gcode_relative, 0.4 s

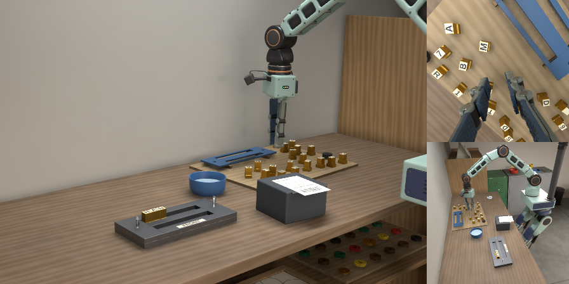R 611 -11 896, 0 0 -100, 92 -39 0, 28. Base. Camera -521 1166 1298, 74 -62 -25, -64 -77 2

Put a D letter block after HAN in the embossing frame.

G91 G1 X25.5 Y-86.4 Z-12.6 A0.2 B-0.2 C-4.3 S28.1
